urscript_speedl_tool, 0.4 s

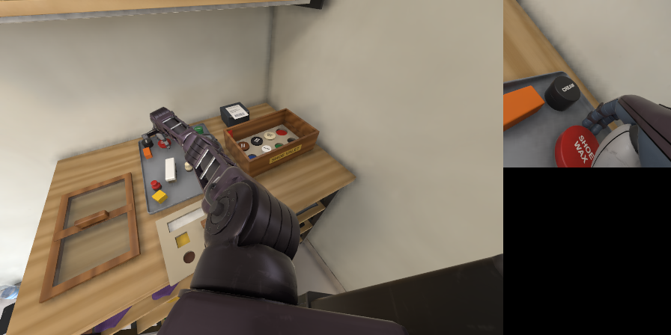R -401 502 594, -5 100 5, -69 -7 72, 62, tips 13 2 105, 20 77 106, 5 76 105, -9 34 55, -18 33 50. Base. Head -83 49. Camera 526, 0 75 66, 100 0 0

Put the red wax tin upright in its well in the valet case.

speedl(in_tool([0.000, 0.000, 0.000, 0.00, 0.00, 0.00]), a=5)
rq_move(101)
set_thumb([0.000, 0.013, 0.000])
set_index([0.000, -0.007, 0.000])
set_middle([0.000, -0.014, 0.000])
set_ring([0.000, 0.000, 0.000])
set_little([0.000, 0.000, 0.000])
set_base([0.000, 0.000, 0.000])
set_head([0.00, 0.00])
